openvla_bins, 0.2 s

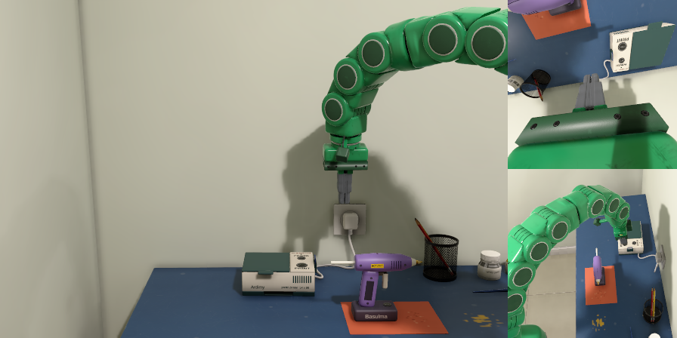R 206 64 1332, 3 94 34, -100 1 4, 1. Camera 584, -1 -98 -21

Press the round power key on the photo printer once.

106 148 150 141 128 126 0
